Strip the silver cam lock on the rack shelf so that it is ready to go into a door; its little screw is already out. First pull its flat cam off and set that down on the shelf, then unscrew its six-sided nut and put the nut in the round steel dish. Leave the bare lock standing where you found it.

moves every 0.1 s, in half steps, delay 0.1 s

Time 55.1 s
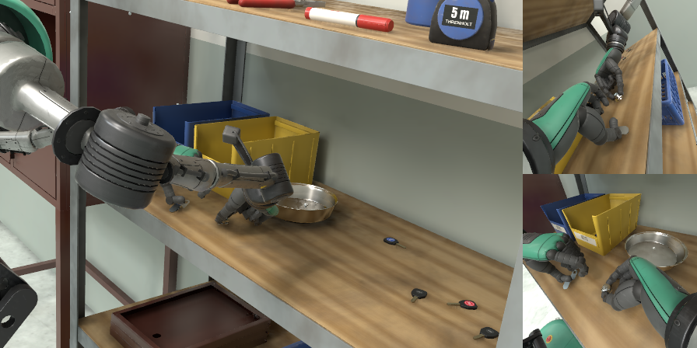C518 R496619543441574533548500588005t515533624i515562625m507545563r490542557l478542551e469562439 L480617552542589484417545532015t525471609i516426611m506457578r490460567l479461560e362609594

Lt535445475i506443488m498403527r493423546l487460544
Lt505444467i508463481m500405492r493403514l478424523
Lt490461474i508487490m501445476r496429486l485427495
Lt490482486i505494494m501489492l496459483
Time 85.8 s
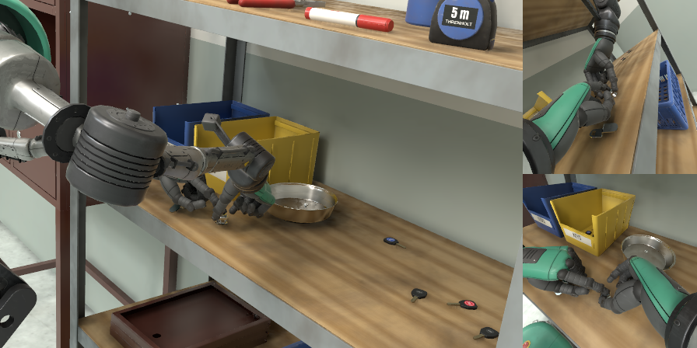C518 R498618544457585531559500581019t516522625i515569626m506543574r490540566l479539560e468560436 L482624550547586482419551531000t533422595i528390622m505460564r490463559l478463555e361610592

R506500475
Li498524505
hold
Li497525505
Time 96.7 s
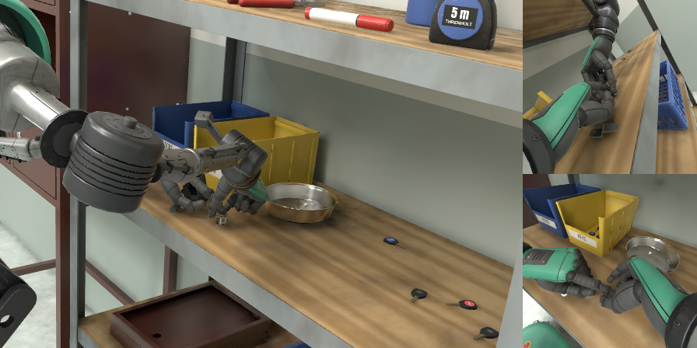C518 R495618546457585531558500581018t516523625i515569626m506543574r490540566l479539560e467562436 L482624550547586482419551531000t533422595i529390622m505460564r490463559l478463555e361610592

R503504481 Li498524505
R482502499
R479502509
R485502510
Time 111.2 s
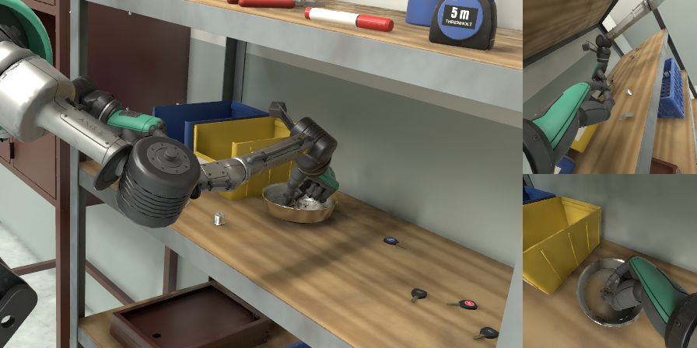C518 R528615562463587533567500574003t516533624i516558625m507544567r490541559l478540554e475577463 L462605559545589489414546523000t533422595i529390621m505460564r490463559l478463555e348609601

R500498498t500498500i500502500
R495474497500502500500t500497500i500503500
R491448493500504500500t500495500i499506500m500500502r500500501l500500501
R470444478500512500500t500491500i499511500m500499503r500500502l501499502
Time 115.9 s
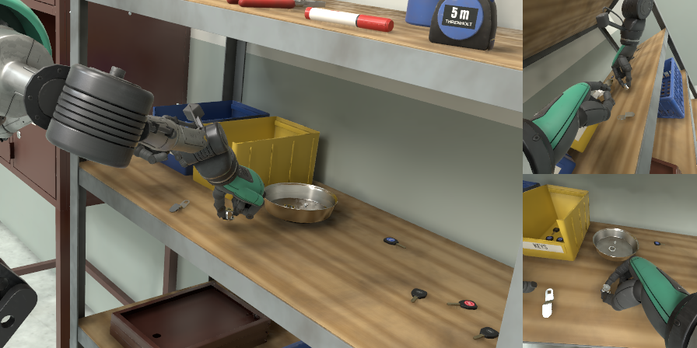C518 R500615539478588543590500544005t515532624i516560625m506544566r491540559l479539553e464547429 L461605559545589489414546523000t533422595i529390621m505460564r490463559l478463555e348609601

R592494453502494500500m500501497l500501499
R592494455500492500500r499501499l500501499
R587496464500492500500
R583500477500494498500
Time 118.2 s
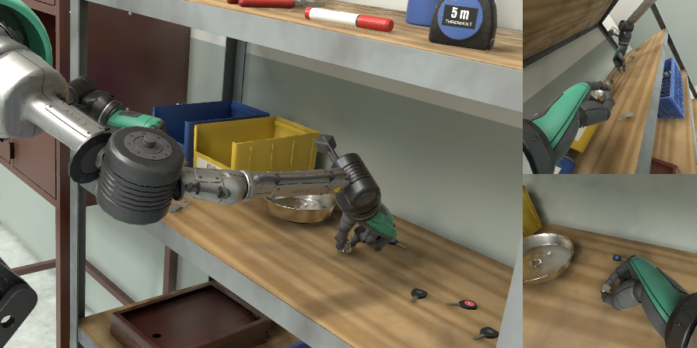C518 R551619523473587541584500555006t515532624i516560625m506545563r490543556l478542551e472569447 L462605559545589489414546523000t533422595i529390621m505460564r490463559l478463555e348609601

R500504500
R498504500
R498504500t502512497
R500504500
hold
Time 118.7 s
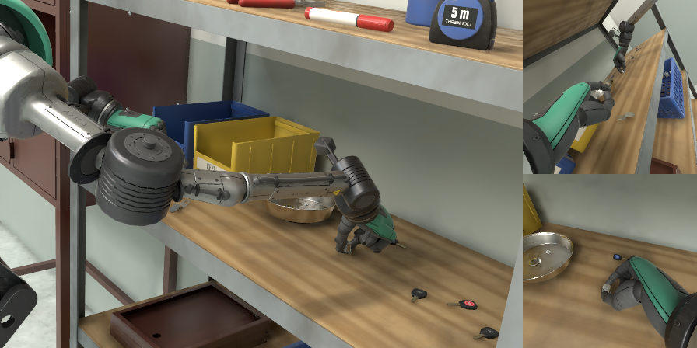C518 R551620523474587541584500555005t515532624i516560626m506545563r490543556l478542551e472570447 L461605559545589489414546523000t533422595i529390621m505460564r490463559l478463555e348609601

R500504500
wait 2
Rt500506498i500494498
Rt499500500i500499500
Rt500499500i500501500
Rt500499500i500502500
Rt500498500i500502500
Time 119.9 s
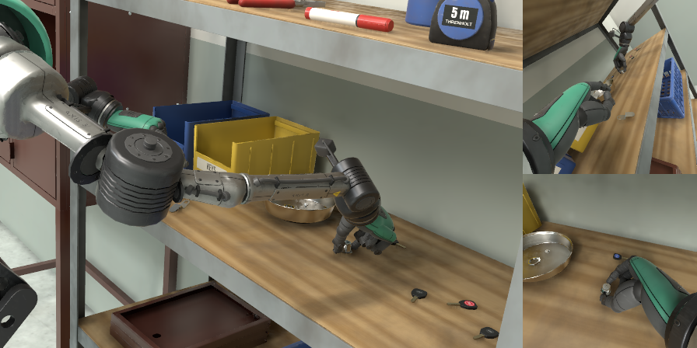C518 R551621523473587541584500555016t516525625i516568626m506544565r490543558l478541552e472570448 L462605559545589489414546523000t533422595i529390621m505460564r490463559l478463555e348609601

Rt499496500m500499507r500498505l501499504
Rm500500506r500500504l500500503
Rm500500502r500501503l500500502
Rm500501502r500500502
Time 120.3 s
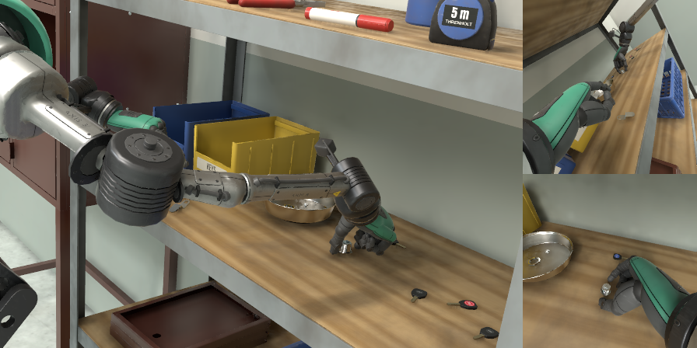C518 R551621523473587541584500555024t515519624i515573626m506543573r490541564l478540557e472570448 L462605559545589489414546523000t533422595i529390621m505460564r490463559l478463555e348609601

Rt499500500
R500490498t499501500r500499501l501500501
R501468496
R505450491t500502500r500500501
R504442489l500499501
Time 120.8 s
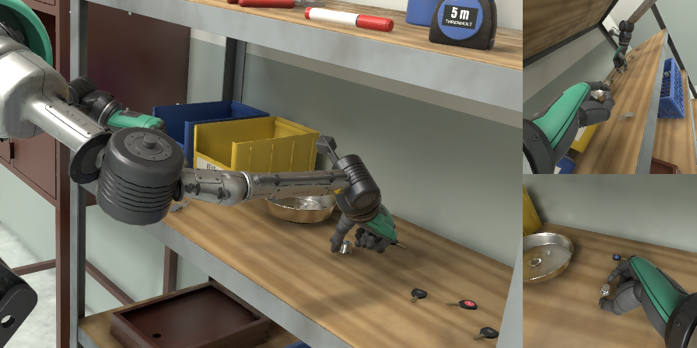C518 R552618523473587541584500555023t514520624i515573626m506544574r490540565l479540559e472569447 L462605559545589489414546523000t533422595i529390621m505460564r490463559l478463555e348609601

R488448478
R462462462
R437476445
R419484438500498500500
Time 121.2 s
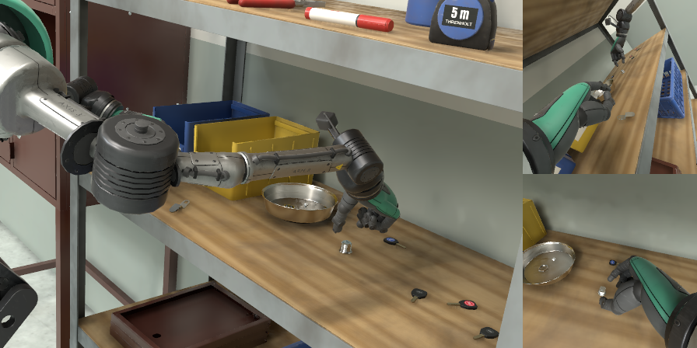C518 R549608518474588541584500554022t515521624i515573626m506544574r490540566l479539560e470563440 L462605559545589489414546523000t533422595i529390621m505460564r490463559l478463555e348609601

R420488444
R436492455
R463496469500500502500
R485498484
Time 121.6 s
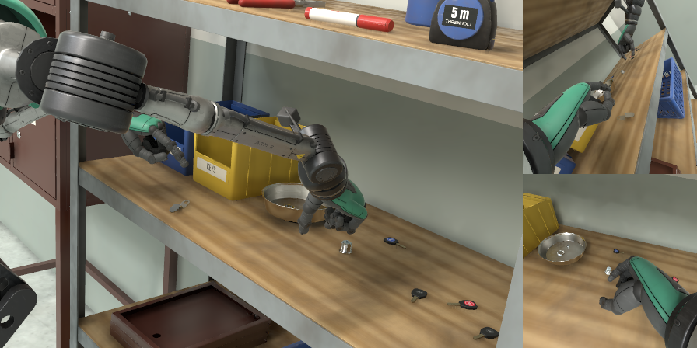C518 R534605506474588540584499555022t515521624i515573626m506544574r490540566l479539560e462536428 L461605559545589489414546523000t533422595i529390621m505460564r490463559l478463555e348609601

hold
hold
R500500500
hold
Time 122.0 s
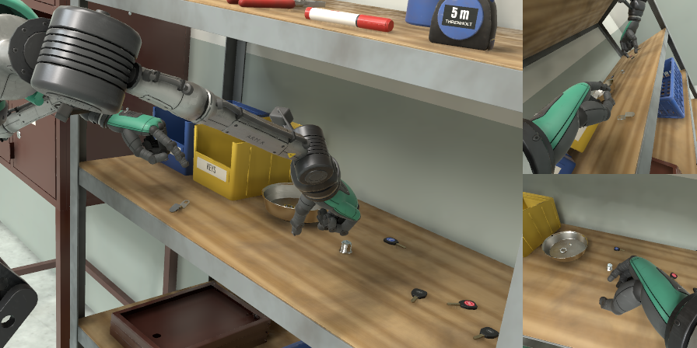C518 R532605505474587541584500555022t515521624i515573626m506544574r490540566l479539560e460532428 L462605559545589489414546523000t533422595i529390621m505460564r490463559l478463555e348609601

hold
hold
hold
hold
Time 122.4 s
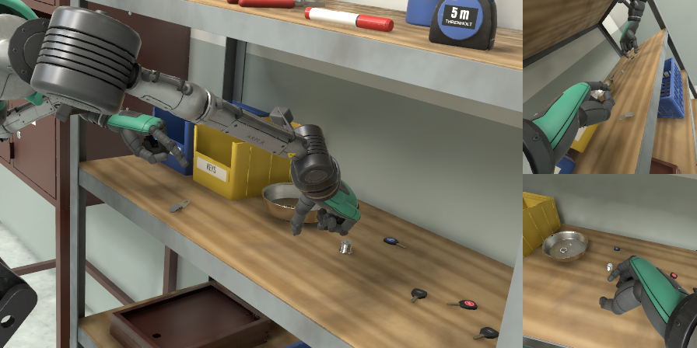C518 R532605505474588541584500555022t515521624i515573626m506544574r490540566l479539560e460532428 L462605559545589489414546523000t533422595i529390621m505460564r490463559l478463555e348609601

hold
hold
hold
hold
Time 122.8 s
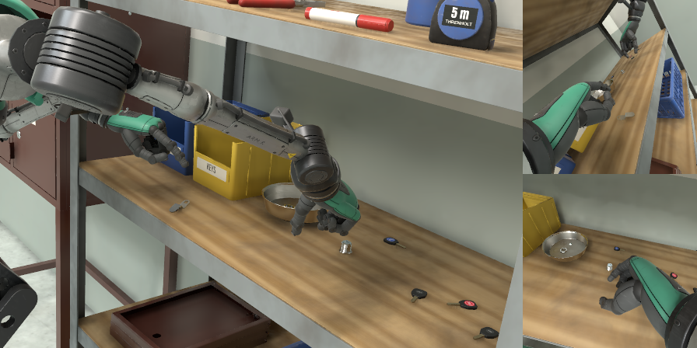C518 R532605505473587541584500555022t515521624i515573626m506544574r490540566l479539560e460533428 L462605559545589489414546523000t533422595i529390621m505460564r490463559l478463555e348609601

done
